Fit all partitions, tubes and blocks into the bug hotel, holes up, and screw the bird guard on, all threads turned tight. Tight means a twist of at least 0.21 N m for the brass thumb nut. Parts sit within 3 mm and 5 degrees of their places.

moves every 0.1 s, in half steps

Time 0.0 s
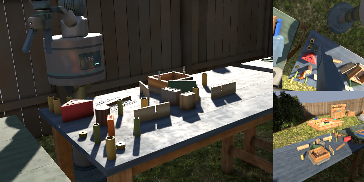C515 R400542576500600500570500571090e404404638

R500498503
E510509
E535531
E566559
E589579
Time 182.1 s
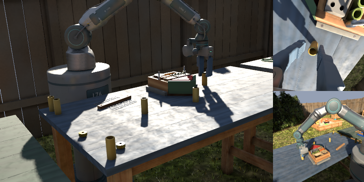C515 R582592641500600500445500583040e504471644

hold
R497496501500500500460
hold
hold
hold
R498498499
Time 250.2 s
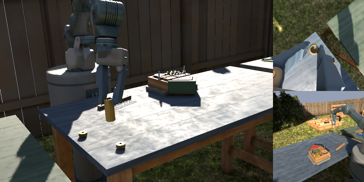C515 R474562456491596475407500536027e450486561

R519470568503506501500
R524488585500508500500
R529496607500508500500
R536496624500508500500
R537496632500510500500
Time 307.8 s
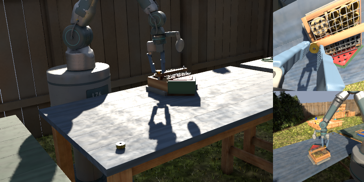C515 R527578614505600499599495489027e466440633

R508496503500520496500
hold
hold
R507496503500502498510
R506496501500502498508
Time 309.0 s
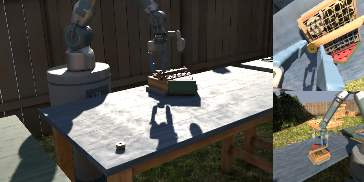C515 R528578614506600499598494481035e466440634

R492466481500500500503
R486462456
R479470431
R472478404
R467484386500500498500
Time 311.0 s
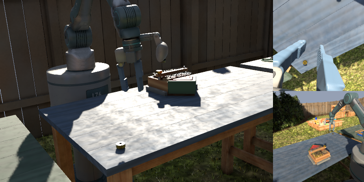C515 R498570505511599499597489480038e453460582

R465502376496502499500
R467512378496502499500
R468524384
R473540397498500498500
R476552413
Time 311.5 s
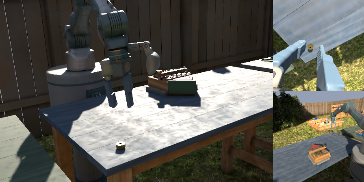C515 R489575475512599498597488479038e451483563

R483562440
R490564461
R496554482
R498542492
R500526500
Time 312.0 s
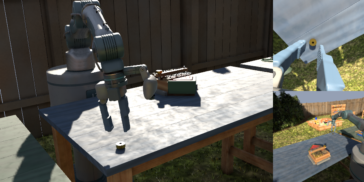C515 R487589465512599498597488479038e450501555

R500520502
R500510502
R501508504
hold
R499498504
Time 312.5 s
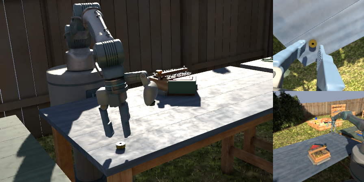C515 R487593465512599497597488479038e451503554

hold
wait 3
R501496506
R502496508
hold
hold
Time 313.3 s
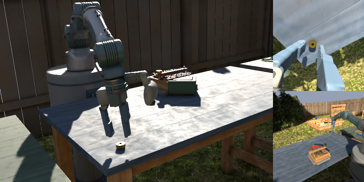C515 R487593465512599497597488479038e451502554

hold
R498510502500502498500
R496524503
R497536503
R499534504
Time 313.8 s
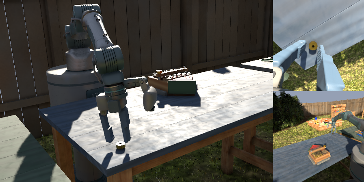C515 R487599465513599497597487478038e450504554

R499528504
R499516504
R497508503
R497502503
R497498505
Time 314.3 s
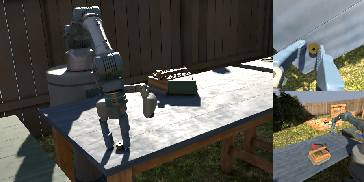C515 R486603465513599497597487478038e450507553

hold
R499496504
R498496502500500500462
hold
hold
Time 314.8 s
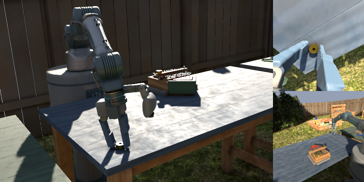C515 R486602465513599497597487478028e450507553

hold
hold
hold
R501478504
R499458506500498500500
R503428512500488500500
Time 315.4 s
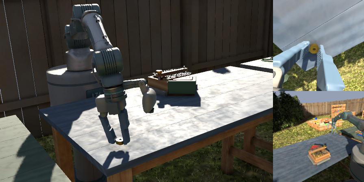C515 R486598465513599497597487479027e450504554

R505410522500476500500
R513400538500464500500
R519406554502454500500
R529420572502446502500
R534436587502440502500
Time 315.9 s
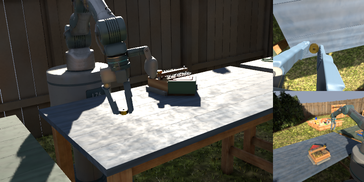C515 R491576477513599502598487517027e451486561

R542454606500430502500
R544468617502422500500
R547482620502416501500
R547490617502414501500
R544496614502414501500
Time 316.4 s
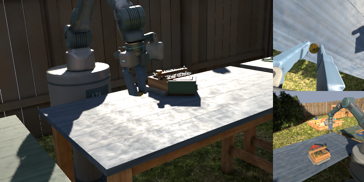C515 R502570505508599509564488576027e456467576

R543498611501414501500
R542498608501414502500
R541498605503414501500
R538496601503414501500
R538496599502414502500
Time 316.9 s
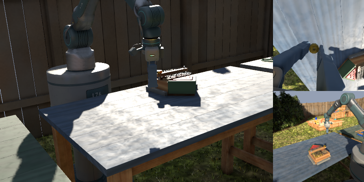C515 R513571532498599513493487599027e463459589

R538496598500414500500
R540496597500414500500
R539498596502414501500
R537498596502416501500
R537498597502416501500
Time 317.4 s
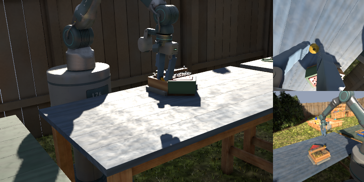C515 R523571556490599508427487567027e469453602

R539496598500414500500
R540496598500414500500
R540496599500414500500
R541498600503416501500
R543498604502416500500
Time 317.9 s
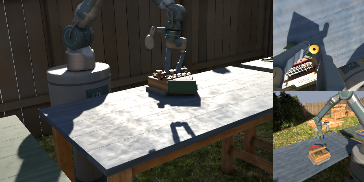C515 R534571581486599499401486498027e474449617

R547498608502416500500
R546496613500414500500
R550496617502416501500
R549496617503420499500
R550498619503426499500
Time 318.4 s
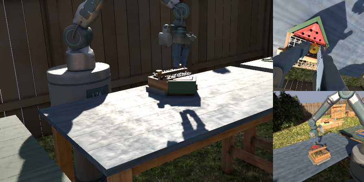C515 R546570611490599490428486432027e479448633

R548498617501434498500
R542498603501446499500
R535496583502460499500
R526496561502472499500
R517498543502482499500
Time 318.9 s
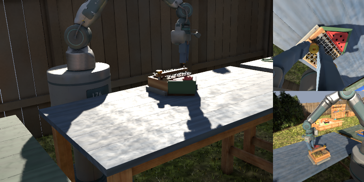C515 R556571633495599487460486409027e482449644

R509504525502492499500
R502508510
R498510501
R497506499
R497502499
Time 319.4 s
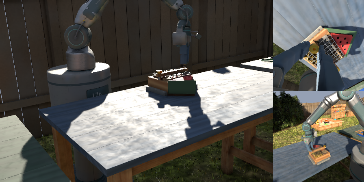C515 R557573635495599488462487408027e484450646

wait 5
R495496498
hold
hold
R497498499
hold
hold
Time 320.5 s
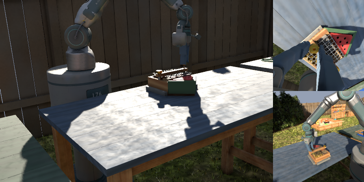C515 R557573634495599487462487408027e484450645

R496498502
R495498504501500502500
R495502504
R497504503
R496506502
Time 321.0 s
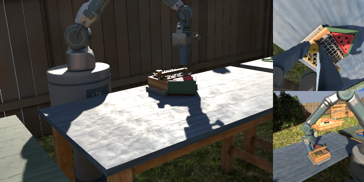C515 R556574635494599488462486408027e485451646

R497506499
R497506499
R497506499
R498506501
R498506501
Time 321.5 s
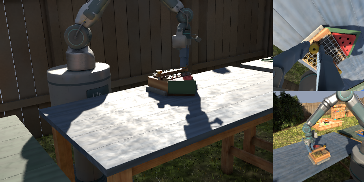C515 R556577635494599488462486408027e486452646

hold
R497496499
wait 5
R497496499500500500510
R497498497
R496496495
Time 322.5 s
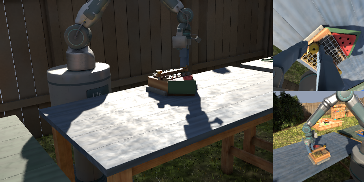C515 R556577635494599488462487408037e486452645

R497498497502500499500
R497500499509500494500
R500502500514500492500
R500500500510500494500
R499500503505500496463
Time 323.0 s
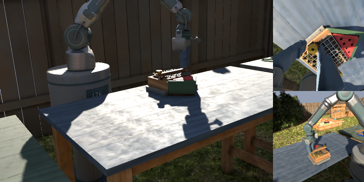C515 R557577634497600495462494408037e485451643

R498498505
R498498505500500500500
hold
R498498501
hold
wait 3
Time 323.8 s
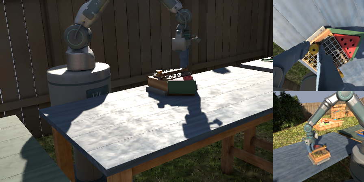C515 R557578635498600495462494408027e485451643

R496498502500522500500
R493498503500546500500
R490498507500580500500
R487498510500606500500
R489498514500620500500
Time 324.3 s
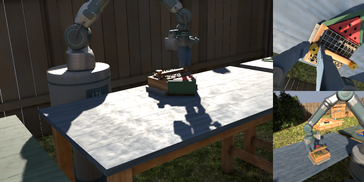C515 R555578636496600496422494438027e485451644

R490498515500622500500
R494498517501622498500
R498498516500622498500
R501498516500622498500
R505498515500622500500
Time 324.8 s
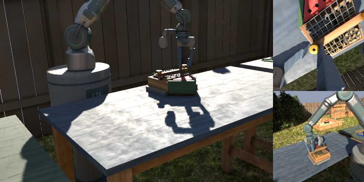C515 R555578640495600501408495540027e485451644

R508498514501622497500
R509498513500622497500
R512498508501622499500
R513498505501624498500
R514498502501624498500
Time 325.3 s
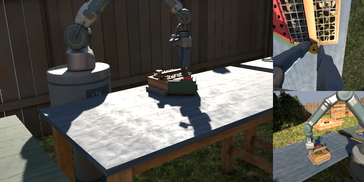C515 R558578642498600504492495600027e485452644

R514498499500622498500
R512496496500622498500
R511496494499622496500
R508496490498622497500
R506496489500622497500
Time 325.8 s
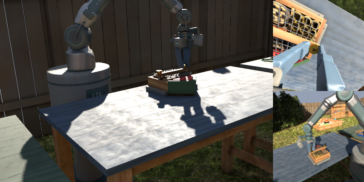C515 R561578640503600502584496554027e485452644

R503496488499624497500
R501496486499624497500
R496496485498622498500
R495496486500618498500
R493496491499592498500
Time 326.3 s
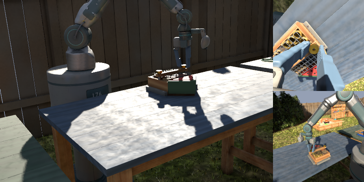C515 R561578637504600498588496453027e485452643

R495496494499562498500
R495496496499544498500
R495496497499540499500
R494496497499540499500
R494496498498540499500
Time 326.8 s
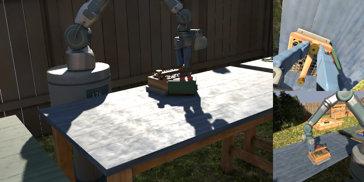C515 R560578636502600496558496419027e485452643

R494496498498538499500
R495496497498534499500
R496496498498520499500
R498496499498508499500
hold
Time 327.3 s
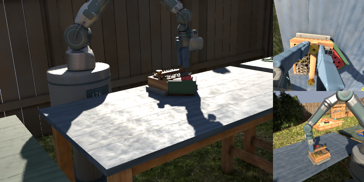C515 R559578635501600496538496408027e485452643

hold
R501496498496500498510
R501496498496496498500
R503496497499478497500
R507496499498454499500
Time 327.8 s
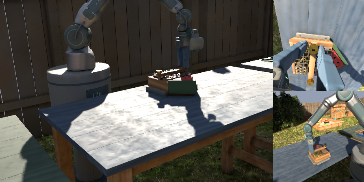C515 R560578635502600495543495410037e485452643

R507498504498422499500
R509498512500394500500
R506498515500380500500
R505496516500378500500
R500496518501378502500
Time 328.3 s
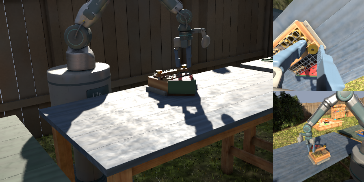C515 R562578638505600498597494476037e485452644

R498496519500378502500
R492498518500376502500
R489498516500376500500
R485498513500378500500
R484496511502378501500
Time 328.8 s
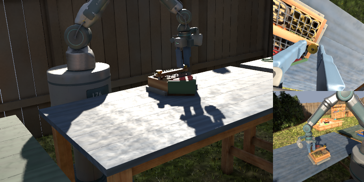C515 R561578642504600503567496574037e485451644

R481496509500378503500
R480496504501378502500
R477498501501378502500
R480498496500376502500
R481498493500376502500
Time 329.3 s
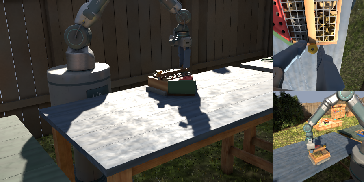C515 R557578643498600504466496594037e485451644

R483496489499378502500
R485496486499378502500
R489498483500378500500
R491498482501378502500
R495498481499378503500
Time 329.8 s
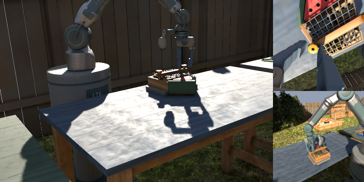C515 R554578639495600500401495514037e484451644

R500498482498378502500
R503498484498378500500
R507496485500378500500
R510496487500382500500
R509498492499412501500
